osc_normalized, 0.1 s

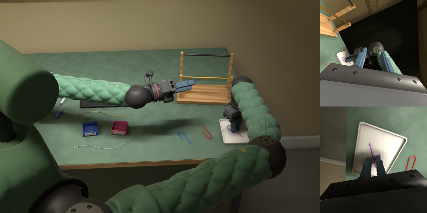R 956 39 816, 0 0 -100, -98 17 0, 14. L 818 175 1029, 91 -41 3, -25 -52 82, 40. Camera -154 -733 2025, 52 57 -64, 74 -67 0

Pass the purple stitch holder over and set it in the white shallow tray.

[0.001, -0.001, 0.031, 0.000, 0.000, 0.000, 0.74, 0.000, 0.000, 0.000, 0.000, 0.000, 0.000, 0.27]
